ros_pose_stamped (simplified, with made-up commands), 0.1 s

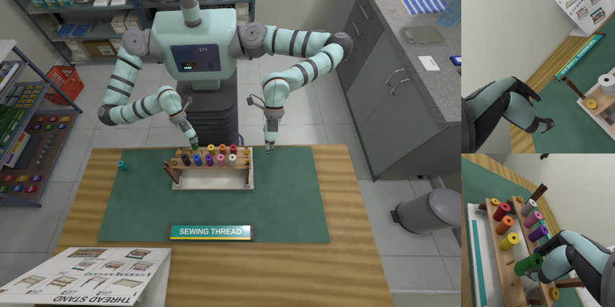R 372 -20 179, 0 -1 -100, 83 55 -1, 13, tips 12 21 104, 12 55 105, 5 37 53. L 448 271 267, -1 -1 -100, -100 0 1, 25, tips 12 -13 104, 12 -65 105, 5 -36 62. Base. Camera 830 178 913, -48 -5 -88, -1 100 -5
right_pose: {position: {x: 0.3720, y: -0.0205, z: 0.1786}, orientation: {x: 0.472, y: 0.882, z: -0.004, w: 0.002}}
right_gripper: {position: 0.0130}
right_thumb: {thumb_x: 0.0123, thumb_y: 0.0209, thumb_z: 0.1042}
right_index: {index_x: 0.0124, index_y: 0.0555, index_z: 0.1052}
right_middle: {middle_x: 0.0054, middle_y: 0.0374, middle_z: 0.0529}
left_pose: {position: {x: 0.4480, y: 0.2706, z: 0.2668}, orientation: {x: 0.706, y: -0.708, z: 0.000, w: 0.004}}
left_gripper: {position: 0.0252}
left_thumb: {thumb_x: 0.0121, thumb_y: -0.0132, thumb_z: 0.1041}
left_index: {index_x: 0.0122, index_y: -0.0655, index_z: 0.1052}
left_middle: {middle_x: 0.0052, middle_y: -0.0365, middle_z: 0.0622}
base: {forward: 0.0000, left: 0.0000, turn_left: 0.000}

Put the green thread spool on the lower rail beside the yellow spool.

right_pose: {position: {x: 0.3744, y: -0.0013, z: 0.1724}, orientation: {x: 0.463, y: 0.887, z: 0.001, w: -0.001}}
right_gripper: {position: 0.0000}
right_thumb: {thumb_x: 0.0142, thumb_y: 0.0391, thumb_z: 0.0991}
right_index: {index_x: 0.0154, index_y: 0.0371, index_z: 0.0991}
right_middle: {middle_x: 0.0054, middle_y: 0.0375, middle_z: 0.0529}
left_pose: {position: {x: 0.4473, y: 0.2704, z: 0.2672}, orientation: {x: 0.706, y: -0.708, z: 0.000, w: 0.003}}
left_gripper: {position: 0.0250}
left_thumb: {thumb_x: 0.0122, thumb_y: -0.0136, thumb_z: 0.1042}
left_middle: {middle_x: 0.0052, middle_y: -0.0367, middle_z: 0.0615}
base: {forward: -0.0001, left: 0.0000, turn_left: 0.000}
